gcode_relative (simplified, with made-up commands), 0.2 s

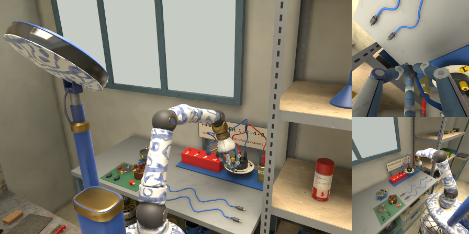R 534 -121 163, 2 -31 -95, 94 34 -9, 12, tips 0 -13 146, 14 6 146, -12 5 146. Base. Camera -582 -553 879, 78 52 -36, 53 -84 -5

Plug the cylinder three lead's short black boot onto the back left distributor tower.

G91 G1 X28.3 Y27.1 Z7.6 A5.3 B-10.4 C-6.2 S0.0
